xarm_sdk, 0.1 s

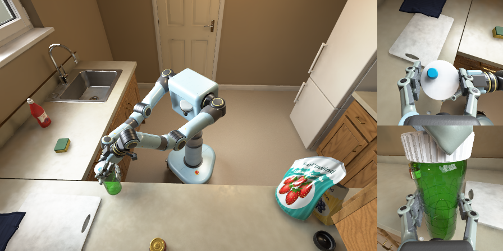R 770 175 106, 44 89 -13, 90 -44 1, 68. L 777 160 205, 62 -34 -71, -47 -88 1, 74. Camera 824 789 973, -49 -51 -71, -73 69 1
right.set_servo_cartesian([770.2, 175.0, 106.1, 175.3, -82.6, 68.4])
right.set_gripper_position(556)
left.set_servo_cartesian([777.0, 160.0, 205.0, 179.2, -45.0, -27.4])
left.set_gripper_position(605)

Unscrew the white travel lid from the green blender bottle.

right.set_servo_cartesian([770.9, 175.6, 103.6, 177.3, -82.0, 66.2])
right.set_gripper_position(446)
left.set_servo_cartesian([781.3, 164.6, 203.3, 178.9, -44.5, -8.2])
left.set_gripper_position(469)
